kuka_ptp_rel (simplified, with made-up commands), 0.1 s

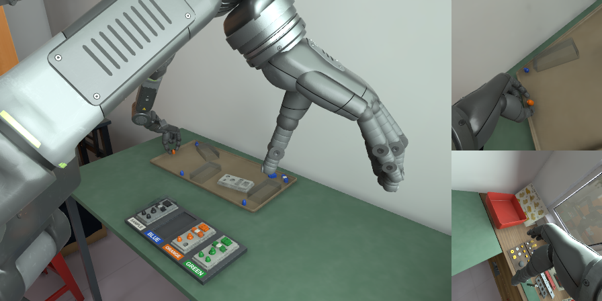R joints 119 32 -79 75 -101 92 -138, 580 -179 472, 0 0 -100, 100 0 0, 96, tips 15 -12 123, 21 106 124, 4 106 125, -13 107 122, -28 104 102. L joints 126 61 118 96 -50 -49 -132, 111 728 23, 3 5 -100, -56 -83 -6, 11, tips 15 -28 124, 15 -65 125, 7 -43 74, -10 -41 66, -21 -39 59. Torso joints 254. Base. Camera 529 -522 661, -14 88 -45, 99 14 -3

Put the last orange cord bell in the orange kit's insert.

L: GRIP(3.4)
L: SET_thumb({thumb_x 0.0, thumb_y -1.3, thumb_z 0.0})
L: SET_index({index_x 0.0, index_y 1.3, index_z 0.0})
